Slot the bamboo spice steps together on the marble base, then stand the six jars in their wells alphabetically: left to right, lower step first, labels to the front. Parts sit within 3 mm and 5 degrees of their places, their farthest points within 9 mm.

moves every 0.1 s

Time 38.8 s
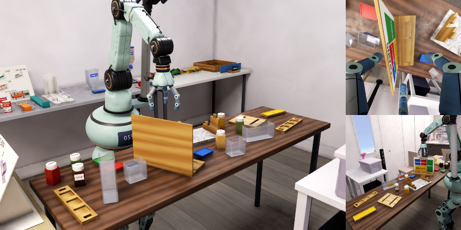C518 R486597577501600501588498547102t500441647i551530646m449529647e442496641

R459496462499497501500
R459497463499497501500
R459497462
R460496462500498501500
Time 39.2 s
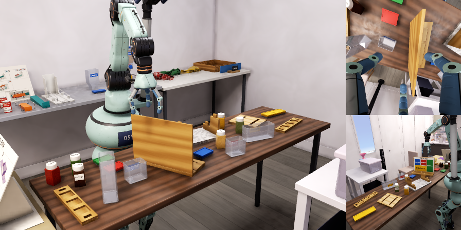C518 R468595560501600501587498550102t500441647i551530646m449529647e440498635

R460496462499497501500
R460496462499498501500
R460496463499498501500
R460497463500498501500
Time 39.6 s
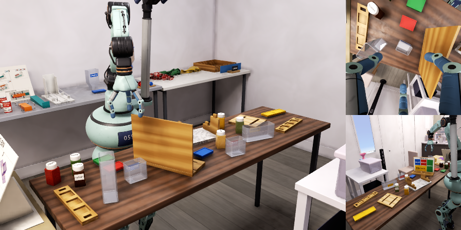C518 R451593543501600501584499553102t500441647i551530646m449529647e437502625

R460496463500498501500
R460496463499497500500
R460497463499497500500
R460500463499498501500
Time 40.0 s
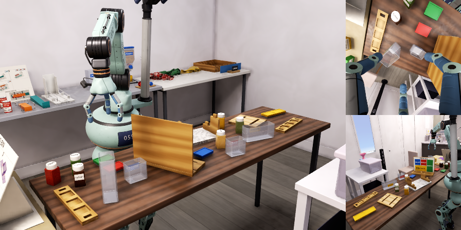C518 R434591526501600501582499557102t500441647i551530646m449529647e432508612

R461507464500498501500
R462515465500498501500
R466525468499498500500
R470534472499498500500
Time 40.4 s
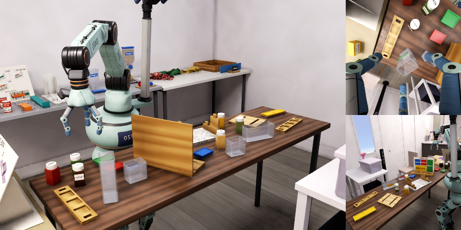C518 R419600511501600501580499559102t500441647i551530646m449529647e425521597

R476542477499497501500
R481547482499497501500
R486551487499498500500
R490553490499498500500
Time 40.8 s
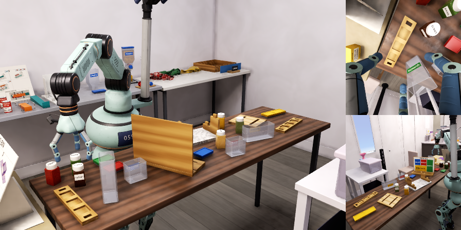C518 R411621503501600501578499562102t500441647i551530646m449529647e421534587

R493554493500498500500
R495554495500498500500
R497552497
R499548499499499501500
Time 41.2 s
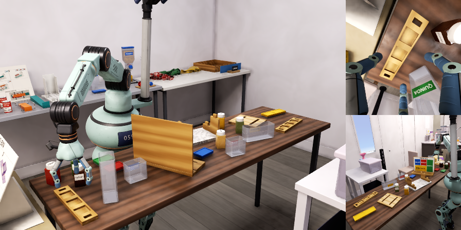C518 R409644501501600501577499564102t500441647i551530646m449529647e419546580

R500537500
R500526500
R500512500
R500503500
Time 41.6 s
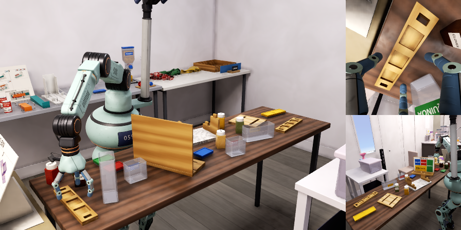C518 R409653501500600500576500565102t500441647i551530646m449529647e419551578

hold
hold
R501505499
R502512498500499499500t500504500i497498500m503498500
R502517498t500505500i495497500
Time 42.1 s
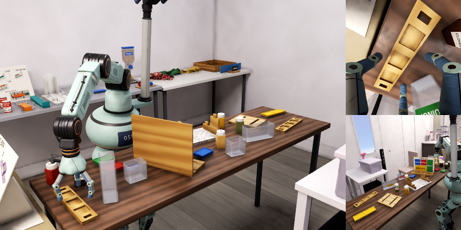C518 R410655501500600500576499565101t500442647i551529646m449529647e419553577

R501519499t500503500i497498500
R501515499t500503500i495497500m504498500
R500511500t500499500i500500501m501500500
R500506500t500502500i495497500m505497500
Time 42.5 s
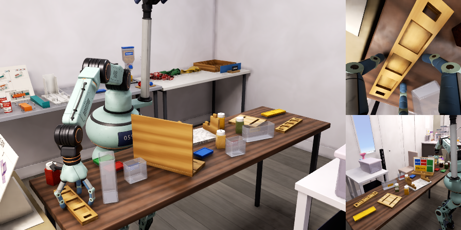C518 R410662501501600500576499565092t500446647i546527647m453527647e419558576

Rt500499500i502501500m499500500
R500500500
Rt500505500i495497500m505498500
Rt500512500i490494500m510495500
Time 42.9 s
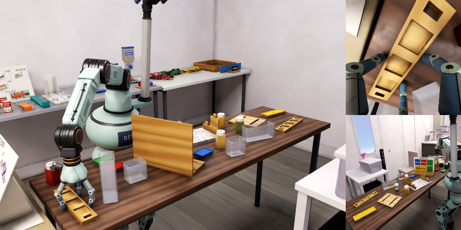C518 R410663501501600500576499565087t500448647i544526647m455526647e419558576

hold
Rt500503500i490494500m510494500
Rt500502499i498498499m502498499
Rt500507499i494495499m506495499
Rt500514498i491493497m509493497
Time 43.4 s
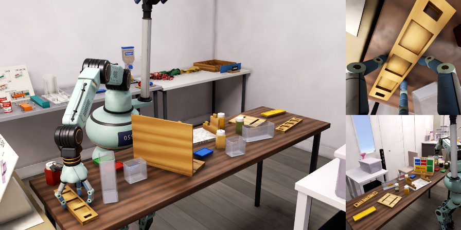C518 R410663501501600500576499565074t500452646i537522646m463523647e419558576

Rt500514498i490491497m510491497
Rt500516497i489490497m510490497
Ri492489498m508489498
Rt500515498i493489498m506489498
Ri495489498
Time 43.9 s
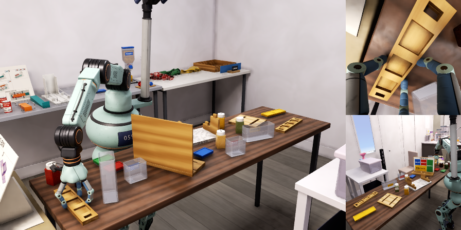C518 R410663501501600500576499565067t500453647i532521646m467522646e419558576

hold
R500498500
R500490500i495488498m505489498
R500480500
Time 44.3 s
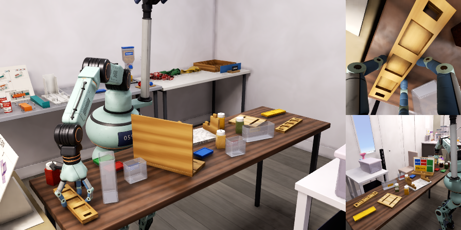C518 R410660500501600500576499565068t500452647i533521646m467521646e419557576

R500464500i496488498m504489498
R500451500
R500443500i497489498m503489498
R500439501
